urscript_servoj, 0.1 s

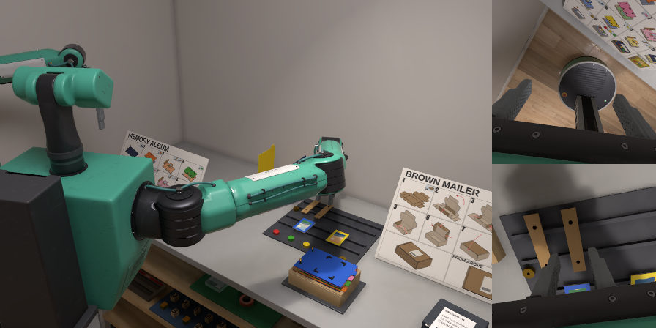R joints 92 52 -109 56 -79 76 28, 700 -552 68, 0 1 -100, -42 -91 -1, 38. L joints 134 48 -104 114 -56 97 -116, 453 211 394, 0 0 -100, 0 -100 0, 110. Torso joints 596. Base. Camera -703 -574 893, 87 20 -44, 22 -98 0
servoj([1.6100, 0.8994, -1.8973, 0.9750, -1.3722, 1.3332, 0.4830]) # right
rq_move(166) # right
servoj([2.3466, 0.8398, -1.8128, 1.9876, -0.9695, 1.6869, -2.0209]) # left
rq_move(0) # left
set_torso([0.596])
set_base([0.000, 0.000, 0.0000])

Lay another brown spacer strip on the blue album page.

servoj([1.6068, 0.8974, -1.8988, 0.9725, -1.3745, 1.3287, 0.4828]) # right
servoj([2.3458, 0.8390, -1.8131, 1.9864, -0.9697, 1.6869, -2.0215]) # left
set_base([0.000, 0.000, -0.0002])
